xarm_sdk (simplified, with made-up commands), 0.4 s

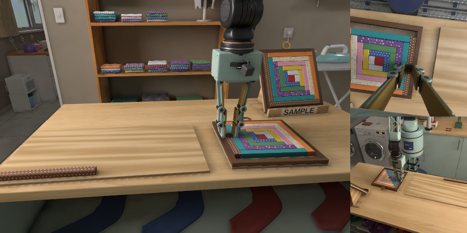R 731 119 48, 0 0 -100, 3 100 0, 27. Base. Camera 105 340 371, 91 -7 -40, -8 -100 0
arm.set_servo_cartesian([731.3, 118.9, 48.1, -179.8, -0.1, 178.2])
arm.set_gripper_position(130)
base.move(0.0, 0.0, 0.0)

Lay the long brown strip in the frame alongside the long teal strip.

arm.set_servo_cartesian([731.1, 119.4, 53.2, -179.8, 0.0, 178.2])
arm.set_gripper_position(124)
base.move(0.0, 0.1, 0.0)
